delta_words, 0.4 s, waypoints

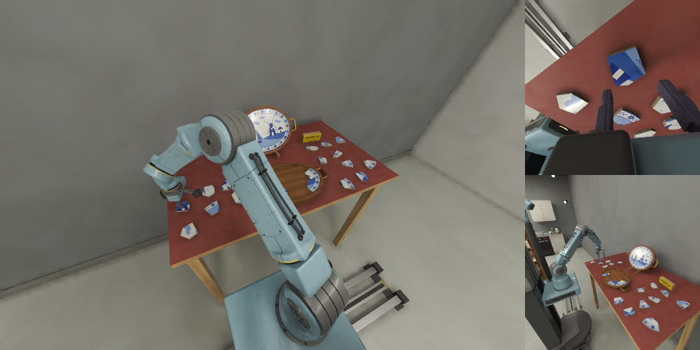R -326 573 422, 0 100 0, -8 0 100, 58. Base. Camera 625, 0 69 72, 100 0 0

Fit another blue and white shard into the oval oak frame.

R left 5 near 1 ccw 1
